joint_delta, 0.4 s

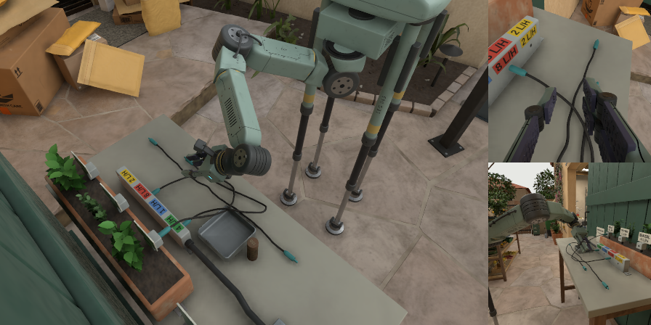R joints 49 113 -97 103 -107 115 120, 743 -162 939, 9 -78 -62, -97 -22 14, 34. Torso joints 596. Base. Camera 1126 325 1709, -49 -38 -78, -61 79 0

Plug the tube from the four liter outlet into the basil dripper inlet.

R442554389370655504531500 B500500500
